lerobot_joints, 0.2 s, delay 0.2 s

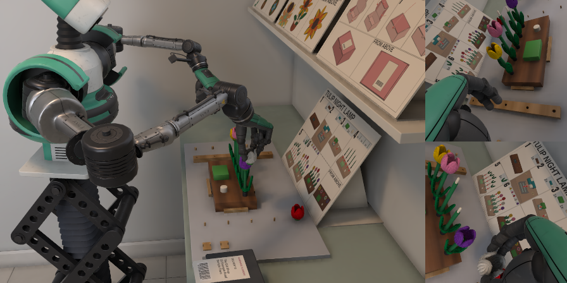R joints 80 52 -74 107 84 -61 1, 496 -101 208, 0 0 -100, 61 79 0, 29, tips 15 24 124, 24 67 126, 7 67 125, -10 41 60, -22 41 54. L joints 96 103 -97 125 108 -56 -28, 355 321 185, -6 -6 -100, -71 71 0, 55, tips 15 -12 124, 24 -82 125, 6 -81 125, -10 -40 66, -22 -39 59. Torso joints 319. Base. Camera 456 -1187 723, -5 91 -40, 100 4 -2
{"right_j1.pos": 80.3, "right_j2.pos": 52.1, "right_j3.pos": -74.3, "right_j4.pos": 106.5, "right_j5.pos": 83.5, "right_j6.pos": -60.6, "right_j7.pos": 0.8, "right_grip.pos": 30, "right_thumb_x.pos": 15.0, "right_thumb_y.pos": 23.5, "right_thumb_z.pos": 124.5, "right_index_x.pos": 24.0, "right_index_y.pos": 67.4, "right_index_z.pos": 125.6, "right_middle_x.pos": 6.5, "right_middle_y.pos": 67.5, "right_middle_z.pos": 125.3, "right_ring_x.pos": -9.5, "right_ring_y.pos": 40.7, "right_ring_z.pos": 60.0, "right_little_x.pos": -21.5, "right_little_y.pos": 40.6, "right_little_z.pos": 54.4, "left_j1.pos": 96.3, "left_j2.pos": 102.9, "left_j3.pos": -96.9, "left_j4.pos": 124.8, "left_j5.pos": 108.1, "left_j6.pos": -55.7, "left_j7.pos": -28.3, "left_grip.pos": 57, "left_thumb_x.pos": 14.9, "left_thumb_y.pos": -11.8, "left_thumb_z.pos": 124.4, "left_index_x.pos": 24.1, "left_index_y.pos": -81.5, "left_index_z.pos": 125.0, "left_middle_x.pos": 6.2, "left_middle_y.pos": -81.3, "left_middle_z.pos": 125.5, "left_ring_x.pos": -9.8, "left_ring_y.pos": -40.0, "left_ring_z.pos": 65.9, "left_little_x.pos": -21.7, "left_little_y.pos": -38.8, "left_little_z.pos": 59.4, "t1.pos": 318.8, "forward.pos": 0.0, "left.pos": 0.0, "turn_left.pos": 0.0}

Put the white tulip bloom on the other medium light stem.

{"right_j1.pos": 82.2, "right_j2.pos": 39.0, "right_j3.pos": -76.5, "right_j4.pos": 105.9, "right_j5.pos": 74.8, "right_j6.pos": -62.7, "right_j7.pos": 14.6, "right_grip.pos": 15, "right_thumb_x.pos": 15.2, "right_thumb_y.pos": 28.9, "right_thumb_z.pos": 123.5, "right_index_x.pos": 23.6, "right_index_y.pos": 64.8, "right_index_z.pos": 125.1, "right_middle_x.pos": 6.5, "right_middle_y.pos": 64.5, "right_middle_z.pos": 124.4, "right_ring_x.pos": -9.6, "right_ring_y.pos": 40.9, "right_ring_z.pos": 59.9, "right_little_x.pos": -21.3, "right_little_y.pos": 40.6, "right_little_z.pos": 54.3, "left_j1.pos": 96.3, "left_j2.pos": 102.9, "left_j3.pos": -97.0, "left_j4.pos": 124.9, "left_j5.pos": 108.1, "left_j6.pos": -55.6, "left_j7.pos": -28.3, "left_grip.pos": 57, "left_thumb_x.pos": 14.9, "left_thumb_y.pos": -11.9, "left_thumb_z.pos": 124.4, "left_index_x.pos": 24.1, "left_index_y.pos": -81.5, "left_index_z.pos": 125.0, "left_middle_x.pos": 6.2, "left_middle_y.pos": -81.3, "left_middle_z.pos": 125.4, "left_ring_x.pos": -9.8, "left_ring_y.pos": -40.0, "left_ring_z.pos": 65.8, "left_little_x.pos": -21.5, "left_little_y.pos": -38.8, "left_little_z.pos": 59.4, "t1.pos": 319.4, "forward.pos": 0.0, "left.pos": 0.0, "turn_left.pos": 0.0}
